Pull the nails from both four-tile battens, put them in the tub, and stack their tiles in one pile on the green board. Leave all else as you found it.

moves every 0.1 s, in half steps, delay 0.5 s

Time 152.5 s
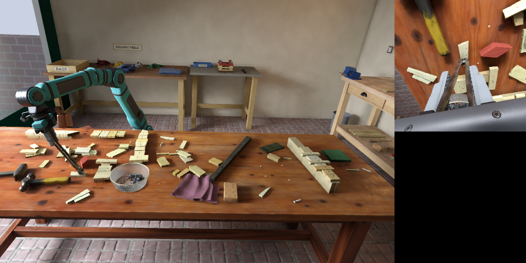C526 R334648508528596504488500599029

R476516499
R488502502
R504484503500500500500
R519462504499500510500
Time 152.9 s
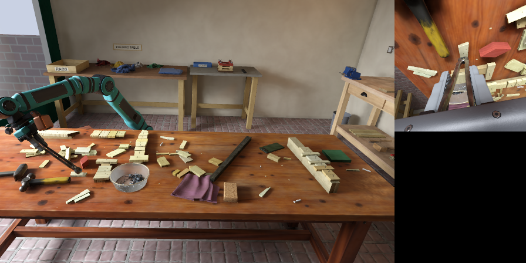C526 R323654507551586506488500599029

R541438507496500527500
R564424510493500541500
R572424512494500545500
R574432512496500543500
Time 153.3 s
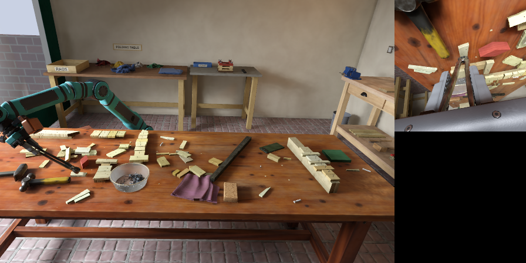C526 R318658506562578507488500599029

R566444509495500537500
R562452508497500535500
R564454510494500533500
R566458509496500533500
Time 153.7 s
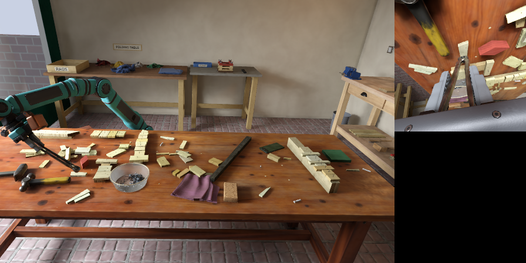C526 R322651507552585506488500599029

R568462511496500531500
R570464511496500533500
R584464513495500537500
R595464513494500543500
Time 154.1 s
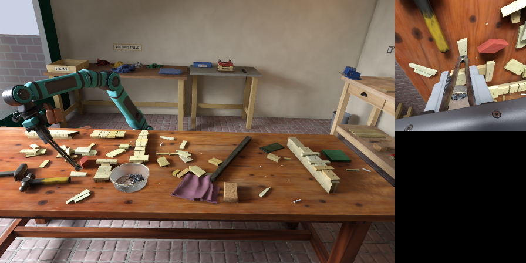C526 R333643508530595504488500599029

R595468513493498541500
R580474511494498533500
R554484509497500521500
hold
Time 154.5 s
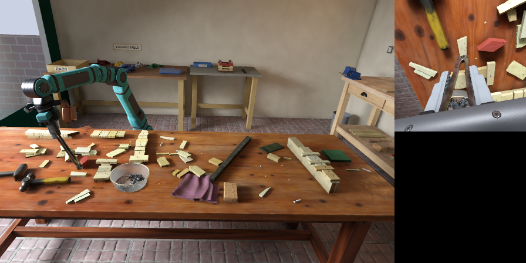C526 R343637509512599502488499599029

hold
hold
hold
R508474527
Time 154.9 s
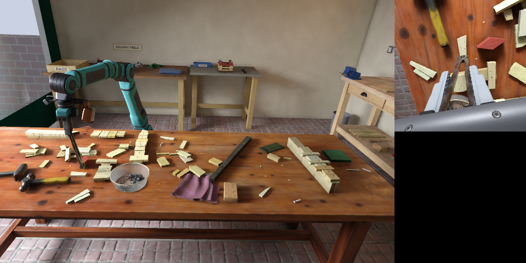C526 R356633511489599499488500599029

R513456555
R520450586500500502500
R524458604
R527474613501500504500
